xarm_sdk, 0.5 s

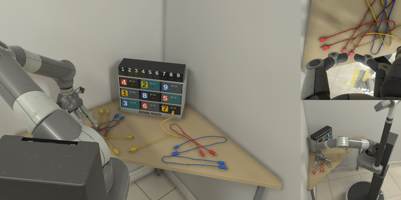R 559 251 75, -5 -1 -100, -43 -90 3, 15, tips 0 -20 158, 30 125 157, 0 18 160, -30 125 157. Base. Camera -419 -239 955, 80 10 -59, 12 -99 -1
arm.set_servo_cartesian([558.8, 251.0, 75.0, 178.4, 2.3, -25.5])
arm.set_gripper_position(86)
arm.move_thumb(0.0, -20.3, 158.2)
arm.move_index(30.3, 124.6, 156.8)
arm.move_middle(0.0, 18.4, 160.2)
arm.move_ring(-30.3, 124.8, 156.7)
base.move(0.0, 0.0, 0.0)

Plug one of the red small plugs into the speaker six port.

arm.set_servo_cartesian([565.4, 269.9, 62.3, 179.6, 2.7, -50.1])
arm.set_gripper_position(87)
arm.move_thumb(0.0, -20.1, 158.1)
arm.move_index(30.3, 124.6, 156.7)
arm.move_middle(0.0, 18.7, 160.3)
arm.move_ring(-30.3, 124.5, 157.3)
base.move(0.1, 0.0, 0.0)
